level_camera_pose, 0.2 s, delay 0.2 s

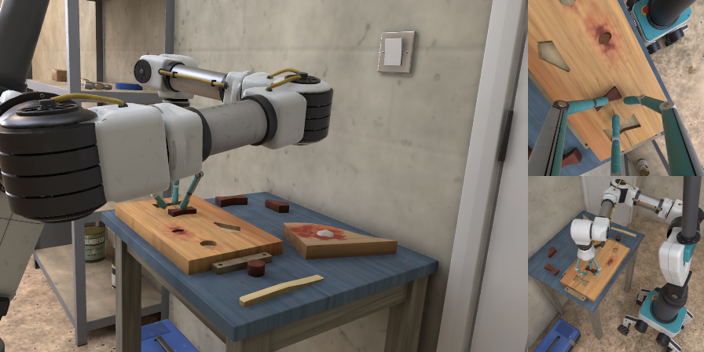R -188 300 1013, 0 100 -1, -91 0 41, 34, tips 0 -23 199, 21 12 199, -21 12 199. Camera 350, 1 22 98, 100 -6 0
R453575503500600499409500541034t500500500i500500500m500500500

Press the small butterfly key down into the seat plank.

R453578503500600499409500541035t500499500i499501500
